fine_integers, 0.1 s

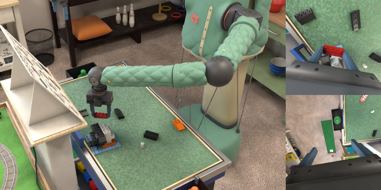R 774 -411 370, 0 0 -100, 0 100 0, 110. L 876 124 104, 0 0 -100, -72 70 0, 63. Base. Camera 1488 1254 1198, -48 -63 -61, -80 60 1
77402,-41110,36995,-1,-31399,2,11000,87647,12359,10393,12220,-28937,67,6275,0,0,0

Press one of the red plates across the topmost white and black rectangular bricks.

77413,-41094,36990,3,-31404,1,11000,89406,15808,13453,14451,-27889,49,5276,-11,1,2
